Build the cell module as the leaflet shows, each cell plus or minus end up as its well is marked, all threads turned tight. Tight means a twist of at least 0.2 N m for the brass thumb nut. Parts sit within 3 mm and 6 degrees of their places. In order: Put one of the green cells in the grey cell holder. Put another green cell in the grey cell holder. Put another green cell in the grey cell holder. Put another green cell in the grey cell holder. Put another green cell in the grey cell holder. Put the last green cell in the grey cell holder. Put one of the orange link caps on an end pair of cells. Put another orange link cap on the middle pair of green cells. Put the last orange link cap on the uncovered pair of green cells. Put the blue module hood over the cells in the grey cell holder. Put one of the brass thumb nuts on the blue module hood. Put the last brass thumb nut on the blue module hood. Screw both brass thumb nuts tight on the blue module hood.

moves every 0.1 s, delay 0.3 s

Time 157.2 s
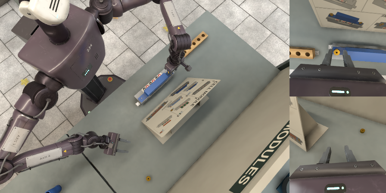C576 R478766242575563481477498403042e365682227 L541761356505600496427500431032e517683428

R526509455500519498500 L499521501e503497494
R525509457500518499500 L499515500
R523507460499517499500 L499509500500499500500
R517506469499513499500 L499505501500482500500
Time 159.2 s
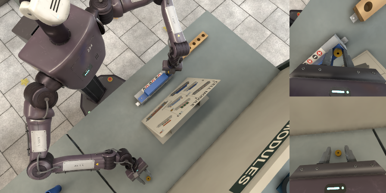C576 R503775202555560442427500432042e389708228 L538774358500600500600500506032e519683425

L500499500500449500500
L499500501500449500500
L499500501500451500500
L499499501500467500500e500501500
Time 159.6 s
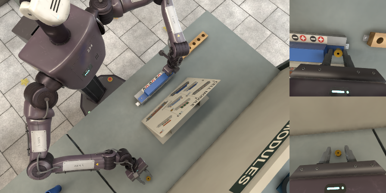C576 R503775202555560442427500432042e389708228 L539774358500600500566500575032e519683425

L499499501500487500500
hold
hold
hold
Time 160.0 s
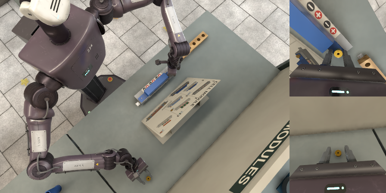C576 R503774202555560442427500432042e389708228 L539775358500600500505500600032e518685426

hold
R500499501 L500500501
R500499502
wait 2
R502513498
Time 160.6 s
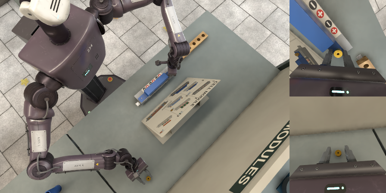C576 R503775202555560442427500432042e389708228 L539775358500600500503500600032e518685426

R504525495
R504526495
R503520496
R501512499
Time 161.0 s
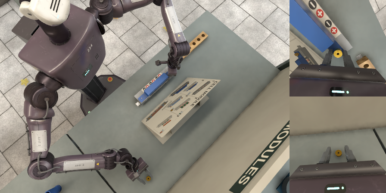C576 R504777201554560442427500432042e390709228 L539775359500600500503500600032e518685426

R500505500
R499501500
hold
hold
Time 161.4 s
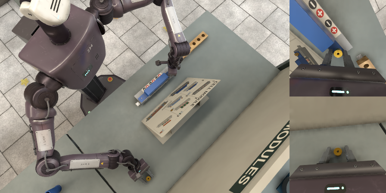C576 R506786200554560442427500432042e394713230 L539775358500600500503500600032e518685426

R499500501500499500460
R499500500500499500460
R499499500500500500460
hold
R500499501499500500461
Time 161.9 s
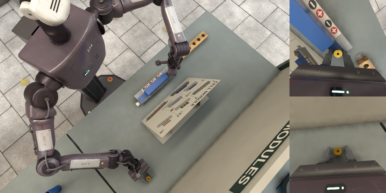C576 R506787200555560442427500431042e394713230 L539775358500600500503500600032e518685426

hold
hold
hold
hold
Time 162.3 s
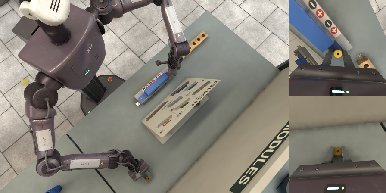C576 R506787199555560442427500431023e394713230 L539775358500600500503500600032e518685426

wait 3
R499491501
R498483502500499499500
R496476507500496499500
R494475516500492500500
R490480525500488500500
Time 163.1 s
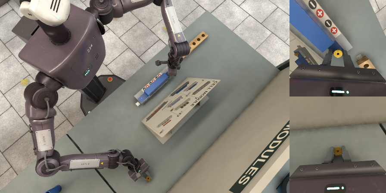C576 R506785200555560442428499431023e394713230 L539775358500600500503500600032e518685426

R488487533500484500500
R486491537500482500500
R486494538500482500500
R486494538500481500500
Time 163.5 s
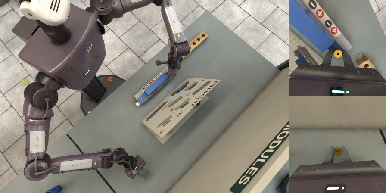C576 R503776206561560449436500423023e386706227 L539775358500600500503500600032e518685426

R485494538501481500500
R485493538501481500500
R485493539500481500500
R487493540500482500500
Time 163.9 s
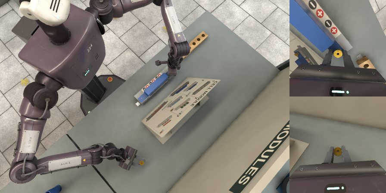C576 R496773225574560471464499407023e377698226 L539775358500600500503500600032e518685426

R490493543500482499500
R495494548500482499500
R500494551500482500500
R504494555500482500500
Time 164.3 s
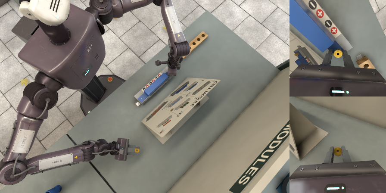C576 R490770242580560493491500400023e371691226 L539775358500600500503500600032e518685425

R506493557500482500500
R507493557500482500500
R506493556500483500500e522517499
R505493557500483500500
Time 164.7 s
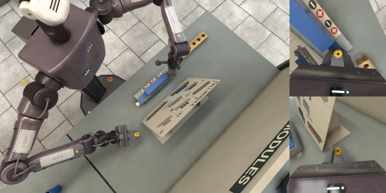C576 R490768266579560515519500402023e372692226 L539775358500600500503500600032e518685425

R506493557500482500500
R505494557500482500500
R505495554500483500500
R504498546500486500500
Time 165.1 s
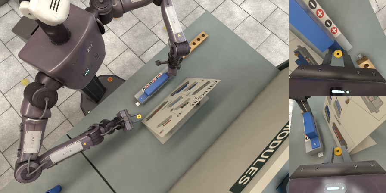C576 R493765291572560536545500411023e380700226 L539775359500600500503500600032e518685425

R502502537500489500500
R500505523500493500500
R499507510501496500500
R499508503
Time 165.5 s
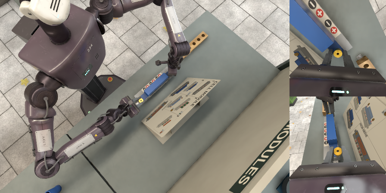C576 R495764312562560550563499422023e394710229 L539775359500600500503500600032e518685425

R499509500500500500500
R499505500
R499501500
hold
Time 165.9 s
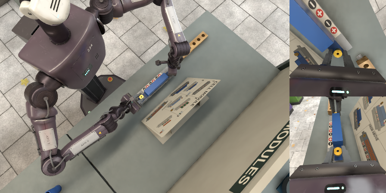C576 R496767318558560555569500427023e398714231 L539775359500600500503500600032e518685426

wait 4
R499499499
hold
hold
hold
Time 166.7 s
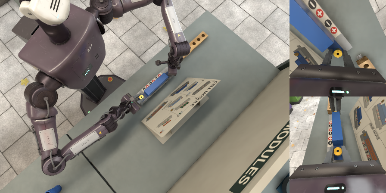C576 R496768318558560555569500427023e398714231 L539775359500600500503500600032e518685425

R499504501
R499509501
R499509501
R499507501
R499505500
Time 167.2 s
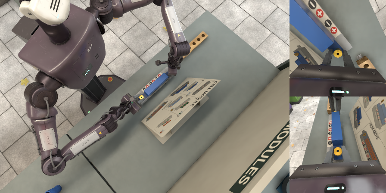C576 R496769318558560555569500427023e398714231 L539775359500600500503500600032e518685425

R499503500
R499502500
hold
hold
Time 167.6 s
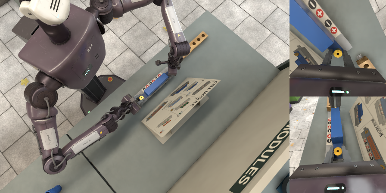C576 R496773318558560555569500427023e398716232 L539775359500600500503500600032e518685425

R499502500500500500510
R499502500500500500509
hold
hold
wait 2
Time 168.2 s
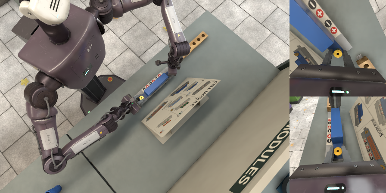C576 R496773318558560555569500427023e398716232 L539775359500600500503500600032e518685425

R499495500
R499489500
R499480500499499500500
R498470500498498501500
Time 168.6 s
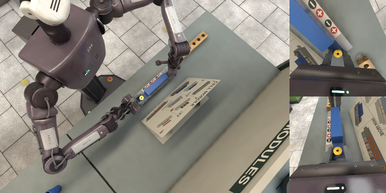C576 R496773318558560555569500427032e398716232 L539775359499600500503500600032e518685425

R499466501496497502500
R499467501493494503500
R498471501490491505500
R498476501488490506500
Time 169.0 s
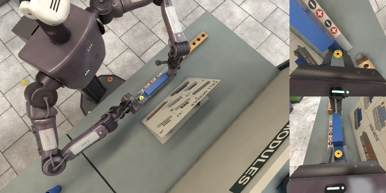C576 R496765318557561555570499428032e399713230 L539775359500600500503500600032e518685426

R498478501487489506500
R498478500487489506500e544476503
R498479499486489506500
R497481499486489507500
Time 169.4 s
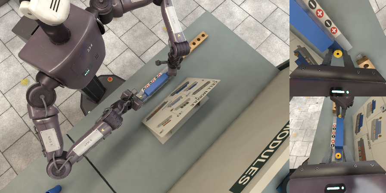C576 R495752318547572552578494437032e412706229 L539775359500600500503500600032e518685425

R497487500487489507500e539466510
R497497500487488506500e534461511
R498507499487488506500e531462514
R498516498487489506500e528468517
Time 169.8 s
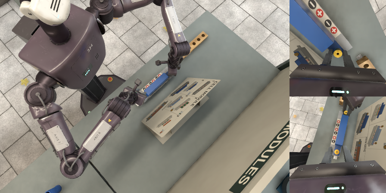C576 R495743318531585542588491453032e430696231 L539775359500600500503500600032e518685426

R498520498487489506500e527471520
R497521498487489506500e527470525
R497522498487489506500e526476527
R498520498487489505500e525479531
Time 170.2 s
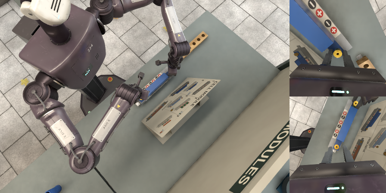C576 R495746318516595528595492471032e444679237 L539775359499600500503500600032e518685426

R498521498489491504500e521484529
R499522498492493503500e517488527
R498523499495495503500e513496521
R498523499497498501500e508509510
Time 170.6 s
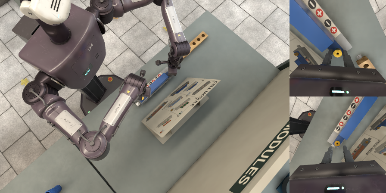C576 R494755317504599509599497490032e456668249 L539775359500600500503500600032e518685426

R498523499e505514505
R498522500
R499518500
R499511500
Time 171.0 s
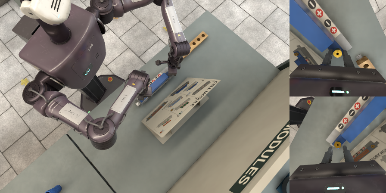C576 R494766317500600500600500497032e461666258 L539775359500600500503500600032e518685425

R498506500500488500500
R499502500500467500500
R499499500501454500500
R498499500500450500500
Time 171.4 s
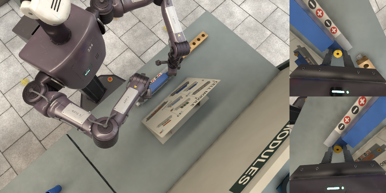C576 R494774317500600500600500497032e462671259 L539775359499600500503500600032e518685426

R499499500500461500500
R499499500500482500500
hold
hold
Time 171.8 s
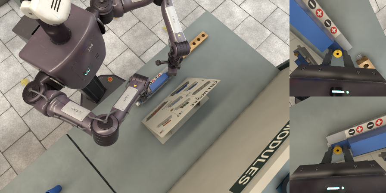C576 R494775317500600500583500556032e463666262 L539775359500600500503500600032e518685426

R498499499501500500468 L498499500500500499468
hold
hold
hold
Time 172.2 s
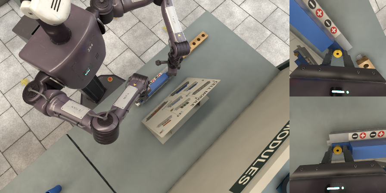C576 R494775317500600500573500569032e463665263 L539775359499600500503500600032e518685425

hold
L499499500
hold
hold
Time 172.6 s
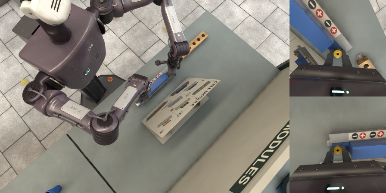C576 R494775317500600501573500569023e463665262 L539775359500600500503500600023e518685426

R498501500499504500500 L499500500500503500500
R499501500499521500500 L499500500500522500500
R499501500500540500500 L499500500500542500500
R499501500500549500500 L499500500500550500500e502495497
R499501500500551500500 L499500500500551500500
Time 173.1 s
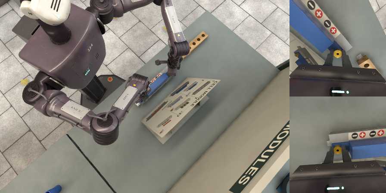C576 R494775317500600500577500563023e463665262 L539775359500600500510500600023e518685426

R499501500500551500500 L499500500500551500500
R499501500500551500500 L499500500500552500500
R499501500500551500500 L499500500500552500500e503494494
R499501500500551500500 L499500500500552500500
